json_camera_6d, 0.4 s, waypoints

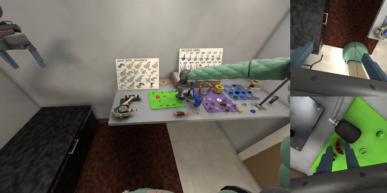R 307 -6 896, 0 75 66, -61 53 -60, 26. L -535 -144 457, 0 75 66, 100 -5 5, 110. Base. Head -4 41. Camera 1426, 0 -75 -66
{"right": {"position": [0.307, -0.006, 0.896], "rotation": [0.795, 0.403, -0.452, -0.606, 0.525, -0.597], "gripper": 0.026}, "left": {"position": [-0.535, -0.144, 0.457], "rotation": [-0.070, -0.657, 0.750, 0.998, -0.046, 0.053], "gripper": 0.110}, "base": [0.000, 0.000, 0.000], "head": [-0.070, 0.724]}

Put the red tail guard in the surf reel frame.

{"right": {"position": [0.306, -0.006, 0.896], "rotation": [0.796, 0.403, -0.452, -0.606, 0.526, -0.597], "gripper": 0.000}, "left": {"position": [-0.535, -0.144, 0.457], "rotation": [-0.070, -0.658, 0.750, 0.998, -0.046, 0.053], "gripper": 0.110}, "base": [0.000, 0.000, 0.000], "head": [-0.069, 0.724]}
